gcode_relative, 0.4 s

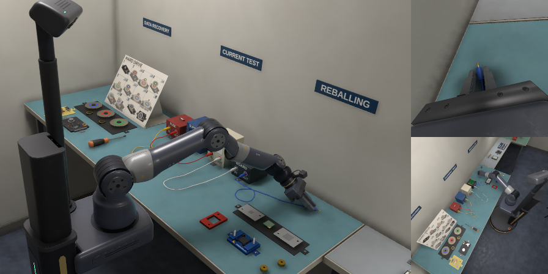R 754 -329 15, 35 -69 -63, -89 -46 0, 21. Base. Camera -516 -1078 1018, 59 66 -46, 76 -64 6

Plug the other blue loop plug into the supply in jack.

G91 G1 X0.0 Y0.0 Z0.0 A0.0 B0.0 C0.0 S0.3
